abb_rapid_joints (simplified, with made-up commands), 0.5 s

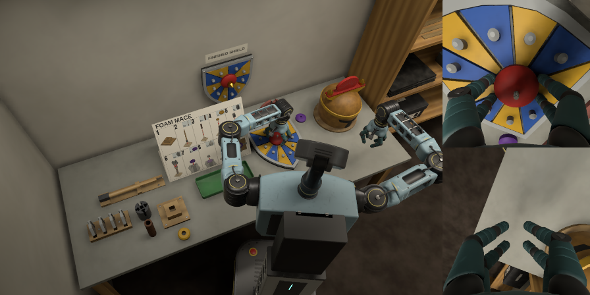R joints 110 67 -112 96 97 -85 -28, 482 -361 135, 0 0 -100, 56 83 0, 22, tips 19 -19 131, 19 19 131, -19 19 131, -19 -19 131. L joints 82 15 -93 69 -96 83 112, 538 52 37, -1 0 -100, 54 84 0, 65, tips 19 41 131, 19 -40 131, -19 -41 131, -19 41 131. Torso joints 615. Base. Camera -535 237 1515, 56 5 -83, 8 -100 0
T_ROB_R: MoveAbsJ [109.5,66.6,-111.9,96.5,97.0,-85.4,-28.1], v10, fine, tool0;
T_ROB_R: g_MoveTo 22.0;
T_ROB_R: Set_thumb [18.6,-18.9,130.9];
T_ROB_R: Set_index [18.6,19.3,130.9];
T_ROB_R: Set_middle [-18.6,19.0,130.8];
T_ROB_R: Set_ring [-18.6,-19.1,130.9];
T_ROB_L: MoveAbsJ [81.5,15.3,-92.8,69.2,-95.9,82.6,111.9], v10, fine, tool0;
T_ROB_L: g_MoveTo 65.4;
T_ROB_L: Set_thumb [18.6,41.3,131.3];
T_ROB_L: Set_index [18.6,-40.2,131.4];
T_ROB_L: Set_middle [-18.6,-40.9,131.3];
T_ROB_L: Set_ring [-18.6,40.7,131.4];
Set_torso [615.4];
Set_base [0.0,0.0,0.0];

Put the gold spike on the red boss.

T_ROB_R: g_MoveTo 21.6;
T_ROB_R: Set_thumb [18.5,-18.5,130.8];
T_ROB_R: Set_index [18.6,19.4,130.9];
T_ROB_R: Set_middle [-18.6,18.9,130.9];
T_ROB_R: Set_ring [-18.6,-18.9,131.0];
T_ROB_L: g_MoveTo 82.1;
T_ROB_L: Set_thumb [18.6,49.6,131.3];
T_ROB_L: Set_index [18.6,-49.1,131.5];
T_ROB_L: Set_middle [-18.6,-49.0,131.3];
T_ROB_L: Set_ring [-18.6,48.7,131.4];
Set_base [0.0,0.1,0.0];
